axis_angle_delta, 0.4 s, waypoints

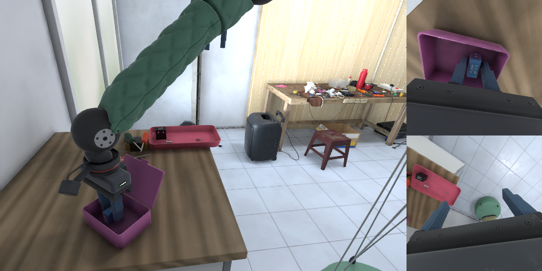R 903 70 336, 0 0 -100, 0 -100 0, 110. L 741 719 26, 0 0 -100, 100 4 0, 31. Camera 350 925 434, 51 -73 -45, -81 -59 4

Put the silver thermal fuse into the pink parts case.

right position: 0.0 0.1 0.0; rotation: -0.95 0.32 -0.05 0.1
left position: 0.0 0.1 0.0; rotation: -0.67 0.73 0.07 0.1
